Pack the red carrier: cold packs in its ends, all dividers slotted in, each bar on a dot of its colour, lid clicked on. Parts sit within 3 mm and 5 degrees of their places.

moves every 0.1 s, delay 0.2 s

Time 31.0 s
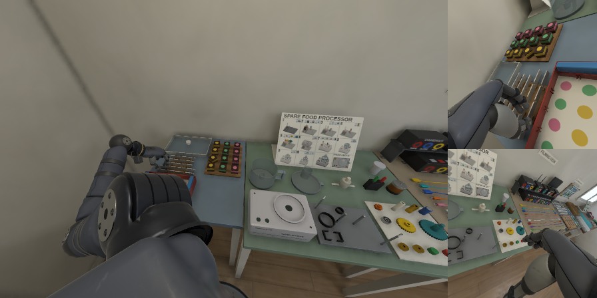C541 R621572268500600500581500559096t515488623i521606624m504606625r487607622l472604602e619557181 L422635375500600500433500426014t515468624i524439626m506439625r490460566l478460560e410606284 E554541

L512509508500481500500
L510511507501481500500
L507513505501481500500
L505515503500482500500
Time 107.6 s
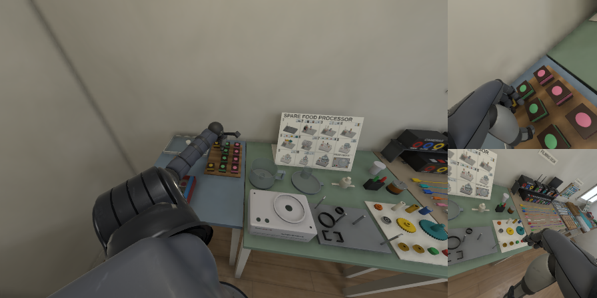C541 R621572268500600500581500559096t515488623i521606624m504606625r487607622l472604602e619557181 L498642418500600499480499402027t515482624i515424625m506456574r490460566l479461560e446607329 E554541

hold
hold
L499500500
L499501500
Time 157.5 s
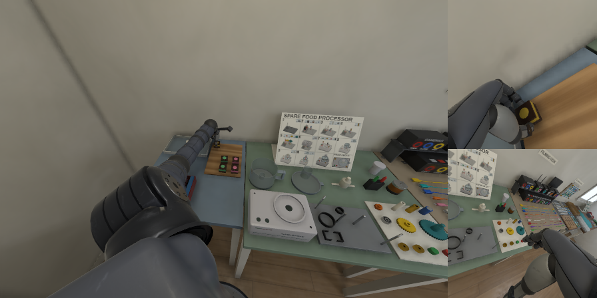C541 R621572268500600500581500559096t515488623i521606624m504606625r487607622l472604602e619557181 L486648439500600500494500400021t515478624i515428625m507456568r490459561l479460556e454599340 E554541

L489485476500517500500
L485488466500518500500
L483492460500517500500
L482495458500516500500
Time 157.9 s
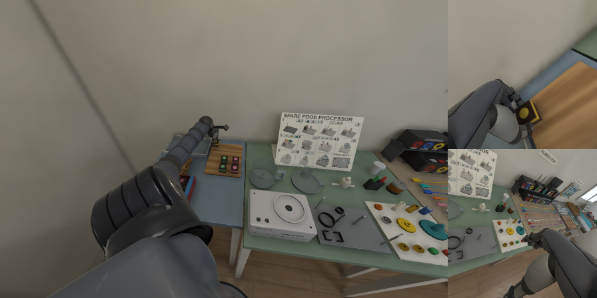C541 R621572268500600500581500559096t515488623i521606624m504606625r487607622l472604602e619557181 L484642433500600500477500403020t515478624i515428625m507456568r490459561l479460556e445599336 E554541

L482496458499517500500
L482497459499518499500
L482497460499518499500
L481497460499518500500
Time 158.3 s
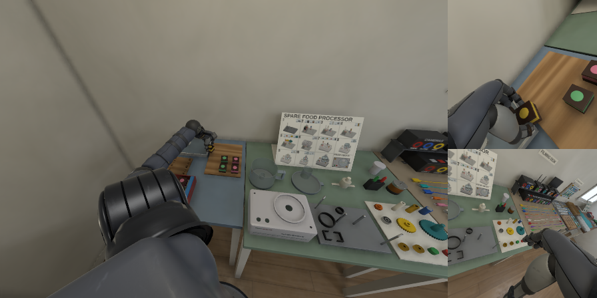C541 R621572268500600500581500559096t515488623i521606624m504606625r487607622l472604602e619557181 L475639413500600501449500414020t515477624i515429625m507456568r490459561l479460556e423600321 E554541

L482497459499518500500
L482497459499517500500
L482497460499517500500
L482498460499518500500
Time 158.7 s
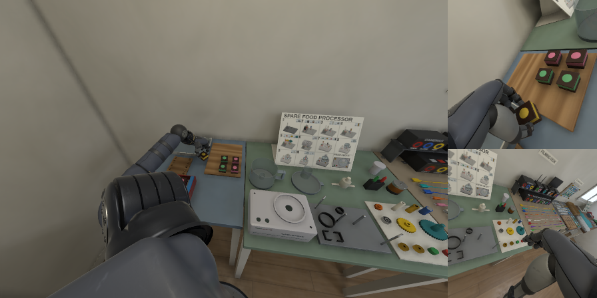C541 R621572268500600500581500559096t515488623i521606624m504606625r487607622l472604602e619557181 L469638397500600500430500428020t515477624i515429625m507456568r490459561l479460556e416601311 E554541

L482498459500518500500
L482497459500518500500
L482497460499518500500
L482497460499518500500
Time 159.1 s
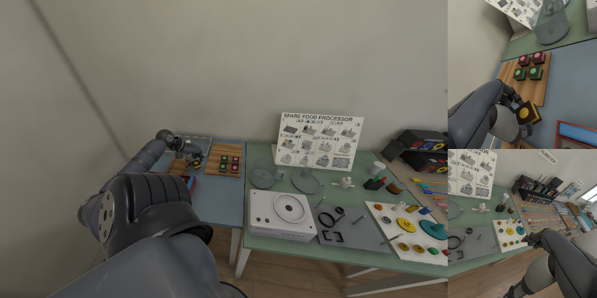C541 R621572268500600500581500559096t515488623i521606624m504606625r487607622l472604602e619557181 L461637379500600501414500450020t515477624i515429625m507456568r490459561l479460556e408600297 E554541

L482498459499517500500
L481498459499517500500
L481498458499517500500e499502471
L481498458499516500500e505508470
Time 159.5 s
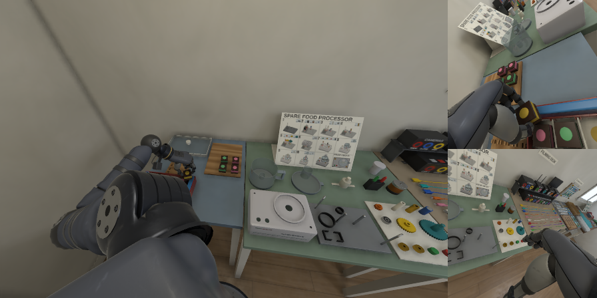C541 R621572268500600500581500559096t515488623i521606624m504606625r487607622l472604602e619557181 L453635361500600501403500475020t515477624i515429625m507456568r490459561l479460556e403597284 E554541

L483501461499516500500
L486505467499515500500
L490509478499511500500
L494510489499507500500
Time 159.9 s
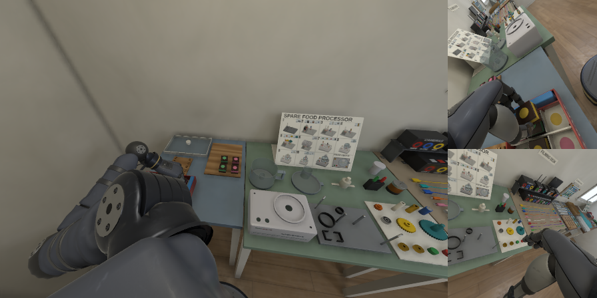C541 R621572268500600500581500559096t515488623i521606624m504606625r487607622l472604602e619557182 L445635341500600501400500503020t515477624i515429625m507456568r490459561l479460556e403597269 E554541

L498507496
hold
hold
hold
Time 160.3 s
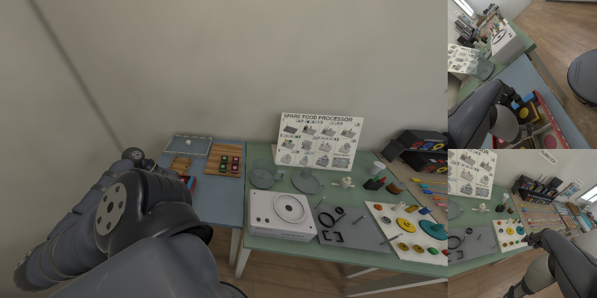C541 R621572268500600500581500559096t515488623i521606624m504606625r487607622l472604602e619557181 L443638336500600500401500512020t515477624i515429625m507456568r490459561l479460556e403597267 E554541

L500504500
L500510500
L500514500
L500515500
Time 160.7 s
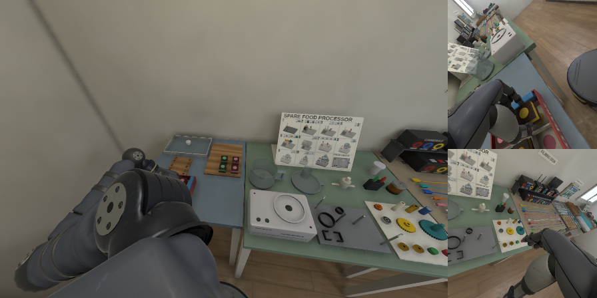C541 R621572268500600500581500559096t515488623i521606624m504606625r487607622l472604602e619557181 L443640337500600500401500512020t515477624i515429625m507456568r490459561l479460556e403597267 E554541

L500513499
L500510499l500500499
L500506500t500499500i500501500l500500499
Lt500501500i500499500l500500501
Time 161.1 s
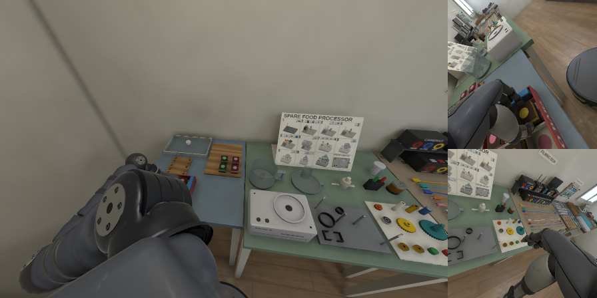C541 R621572268500600500581500559096t515488623i521606624m504606625r487607622l472604602e619557181 L443646336500600500401500512020t515477624i515429625m507456568r490459561l479460555e405599267 E554541

Lt500502500i500498500l500500501
Lt500502500i500498500
hold
Li500498500
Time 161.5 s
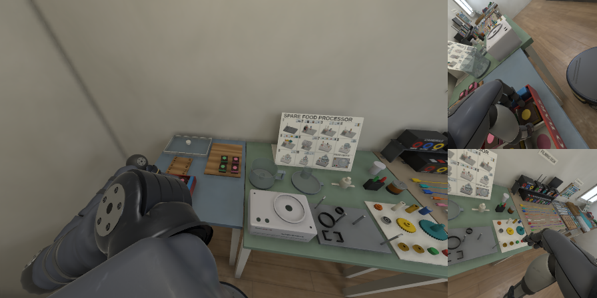C541 R621572268500600500581500559096t515488623i521606624m504606625r487607622l472604602e619557181 L443647337500600500401500512023t515479624i515428625m507456568r490459561l478460556e405600267 E554541

hold
Li500498500
hold
Li500497500
L500499500
L500495500
L501488500t500502500i500496500
L502479502m500500501r500500501
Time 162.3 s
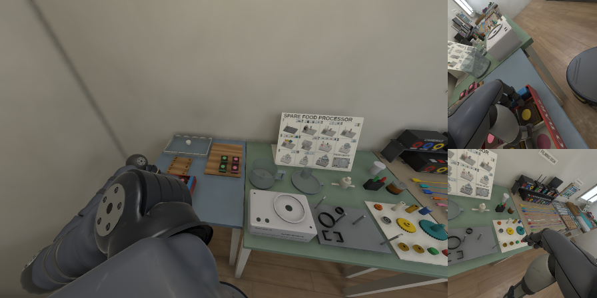C541 R621572268500600500581500559096t515488623i521606624m504606625r487607622l472604602e619557181 L443646336500600500401500512024t515480624i515425625m507456568r490459561l478460556e405599267 E554541

L505471505t500502500i500499500m500500503r500500502l500500501
L514470513t500502500m500500504l500500502
L524475522500501500500i500501500m500500504r500500502
L531487529r500500502l500500502
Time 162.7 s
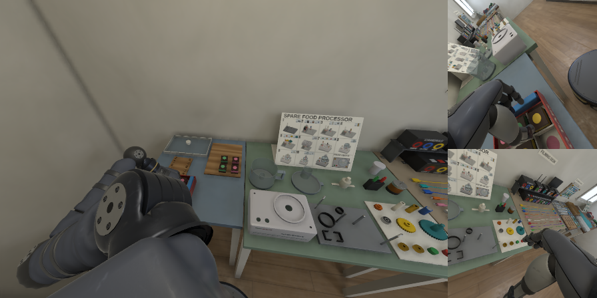C541 R621572268500600500581500559096t515488623i521606624m504606625r487607622l472604602e619557182 L446635340500600500401500512028t515482624i515423625m507456571r490459563l478460557e402597272 E554541

L535499533r500500502
L536506534500501500500m500500501r500500502
L536508533l501501501
L536508532
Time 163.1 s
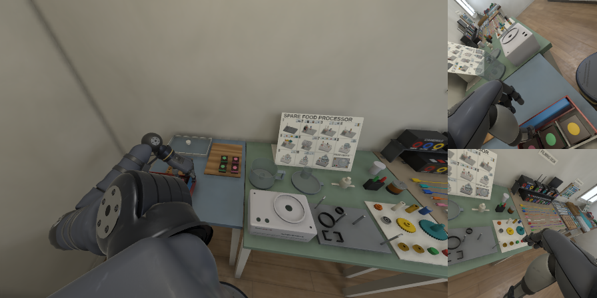C541 R621572268500600500581500559096t515488623i521606624m504606625r487607622l472604602e619557181 L461633353500600500401500514028t515483624i515423625m507456573r490459565l478460559e405598291 E554541

L536508532
L536508533
L536508533500501499500
L536509533
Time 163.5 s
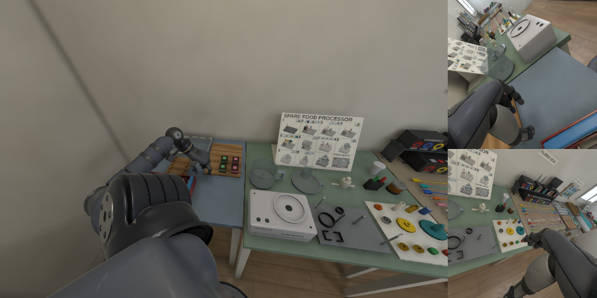C541 R621572268500600500581500559096t515488623i521606624m504606625r487607622l472604602e619557181 L474636366499600500401499514028t515483624i515423625m507456574r491460566l479461560e410598305 E554541

L535509532
L531509528
L525509522501501500500
L517509515
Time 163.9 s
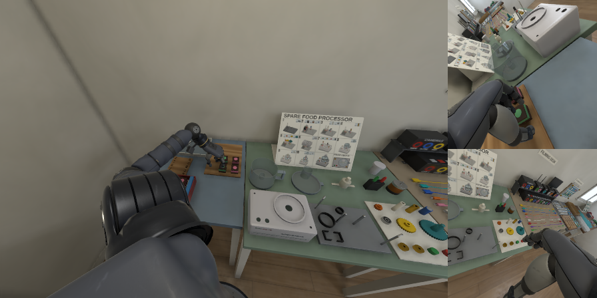C541 R621572268500600500581500559096t515488623i521606624m504606625r487607622l472604602e619557181 L490640381500600499401500515028t515483624i515423625m507456574r491460566l479461560e421597322 E554541

L510508508
L504505503501500499500
hold
hold
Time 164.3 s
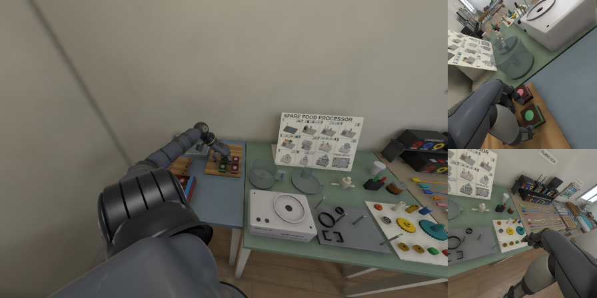C541 R621572268500600500581500559096t515488623i521606624m504606625r487607622l472604602e619557181 L496643387500600500401500516028t515483624i515423625m507456574r491460566l479461560e429597329 E554541

hold
hold
hold
L501506500
L502512500
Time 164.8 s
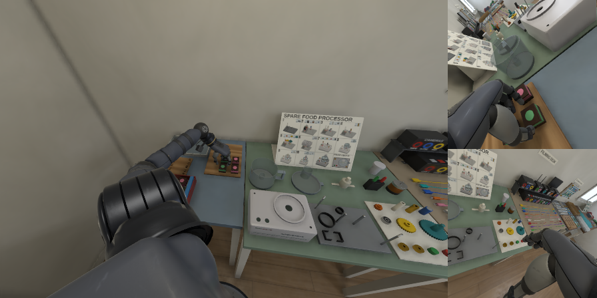C541 R621572268500600500581500559096t515488623i521606624m504606625r487607622l472604602e619557181 L496644387500600500401500516028t515483624i515423625m507456574r491460566l479461560e429597329 E554541

L502514500
L500513500
L500508500
hold
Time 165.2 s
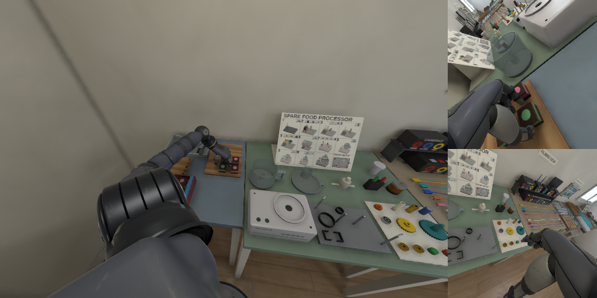C541 R621572268500600500581500559096t515488623i521606624m504606625r487607622l472604602e619557181 L497649387500600500401500516028t515483624i515423625m507456574r491460566l479461560e431599328 E554541

hold
Lt500496500i500504500
Lt500495500
Li500504500
Lt500499500i500504500
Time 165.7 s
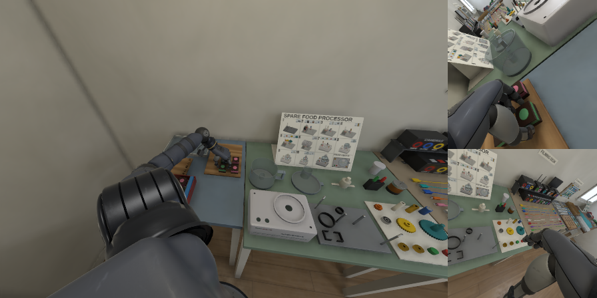C541 R621572268500600500581500559096t515488623i521606624m504606625r487607622l472604602e619557181 L497650387500600500401500516026t515481624i515425625m507456574r491460566l479461560e431599328 E554541

Lt500498500i500503500
Lt500497499i500504499m500500498r500500498l500500498
Lt500494499i500504499m500500497r500500497
Lm500500497l500500497
Lm500500497r499500497
Li501504500m500500497r499499498l500499498
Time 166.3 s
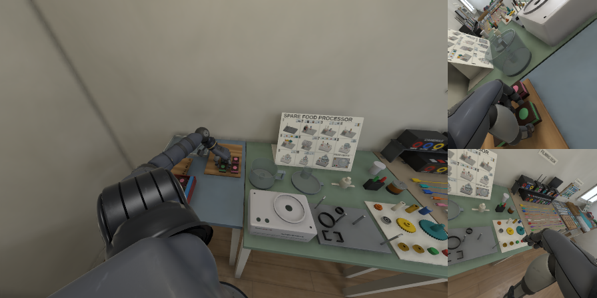C541 R621572268500600500581500559096t515488623i521606624m504606625r487607622l472604602e619557181 L497650387500600500401500516022t515479624i515428625m507456571r491460563l479461557e431599328 E554541

Lt501496500
L500498500
L500494500
L499488499
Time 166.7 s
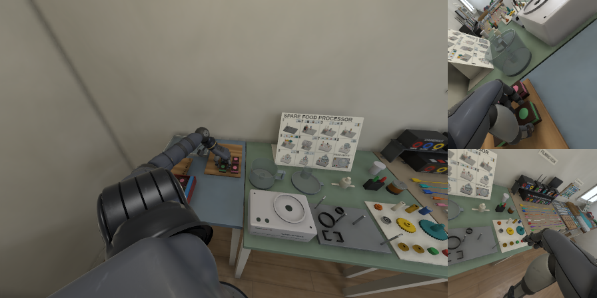C541 R621572268500600500581500559096t515488623i521606624m504606625r487607622l472604602e619557181 L497650387500600500401500516022t515479624i515428626m507456568r490459561l478460556e431599328 E554541

L492481495
L483476490
L471480483
L461486477500499500500
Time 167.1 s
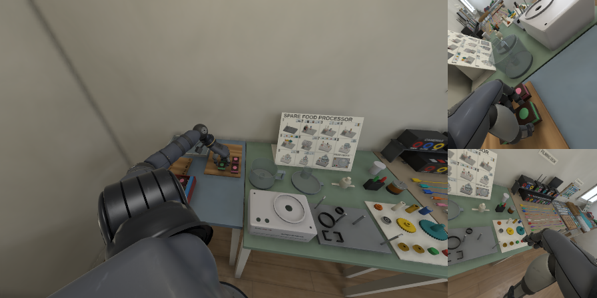C542 R621572268500600500581500559096t515488623i521606624m504606625r487607622l472604602e619557181 L494643385500600500401500516022t515479625i515428626m507456568r490459561l478460556e428597328 E554541

L457492474
L456494474
L456496474499500500500
L456496474
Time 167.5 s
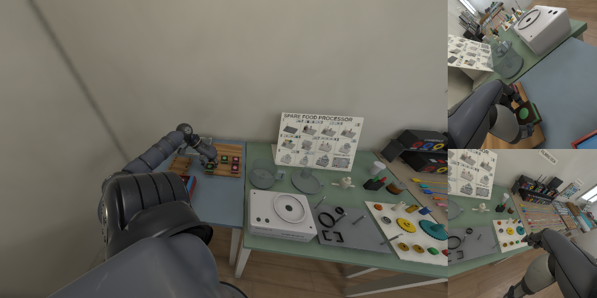C541 R621572268500600500581500559096t515488623i521606624m504606625r487607622l472604602e619557181 L475637374500600501401500515022t515479625i515428626m507456568r490459561l478460556e414597313 E554541

L456496474
L456496474499499501500
L456496474
L456496474
